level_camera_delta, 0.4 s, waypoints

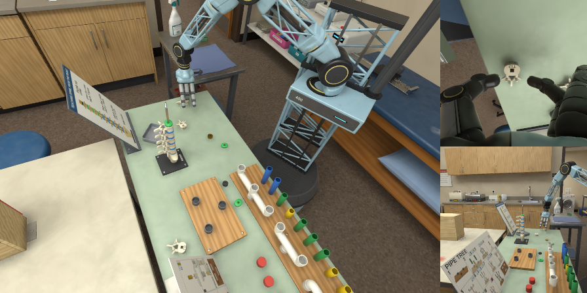R -136 868 1083, 1 100 -7, 24 -7 -97, 52, tips 0 -38 160, 30 122 159, 0 37 163, -30 124 157. Base. Camera 934, 6 78 62, 100 -8 0

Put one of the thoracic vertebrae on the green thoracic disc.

R501551498500499500501t500500501i500503497m500500500r500500500 B500500500
